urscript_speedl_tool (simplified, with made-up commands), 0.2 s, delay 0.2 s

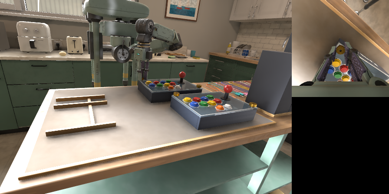R -5 218 822, 1 100 0, 55 0 83, 23. Base. Camera 305, 3 38 93, 100 -8 0

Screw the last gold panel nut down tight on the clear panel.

speedl(in_tool([0.003, 0.000, 0.001, 0.00, -0.01, 2.22]), a=5)
rq_move(219)
set_base([0.000, 0.000, 0.00])
